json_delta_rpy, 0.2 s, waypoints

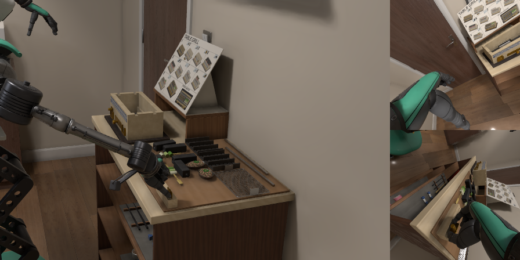R 431 -575 871, 60 -14 -79, 15 99 -6, 12, tips 15 28 124, 15 65 125, 7 43 74, -10 40 66, -22 39 59. L 364 497 1189, 0 0 -100, -100 0 0, 96, tips 15 12 123, 21 -106 124, 4 -106 125, -13 -107 122, -28 -104 102. Base. Camera -166 -1660 1525, 51 79 -34, 85 -52 5

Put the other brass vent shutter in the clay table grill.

{"right": {"position": {"x": -0.4, "y": 0.0, "z": -0.2}, "rotation": {"roll": -0.1, "pitch": 0.1, "yaw": 0.0}, "grip": 0.11, "thumb": {"thumb_x": 0.0, "thumb_y": 0.6, "thumb_z": 0.0}, "index": {"index_x": 0.0, "index_y": -1.5, "index_z": 0.0}, "middle": {"middle_x": 0.1, "middle_y": 0.3, "middle_z": -0.9}, "ring": {"ring_x": -0.1, "ring_y": 1.4, "ring_z": -1.7}, "little": {"little_x": 0.4, "little_y": 0.0, "little_z": -0.7}}, "left": {"position": {"x": -0.2, "y": 0.2, "z": 0.1}, "rotation": {"roll": 0.1, "pitch": -0.2, "yaw": 0.1}}, "base": {"forward": 0.0, "left": 0.4, "turn_left": 0.0}}
